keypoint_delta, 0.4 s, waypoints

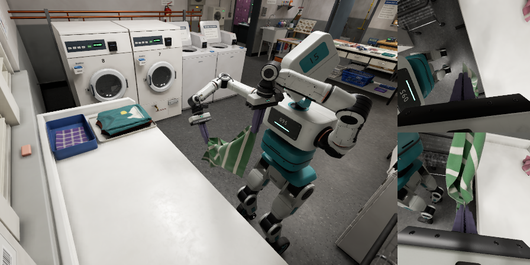R 96 745 984, 36 73 -58, -84 -3 -54, 2. L 273 489 749, -1 100 1, -90 0 -44, 3. Base. Camera 1731, 3 57 82, 100 -6 0

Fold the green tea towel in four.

R487423516471534537479534541 L511533477503501505494501503 B500500500
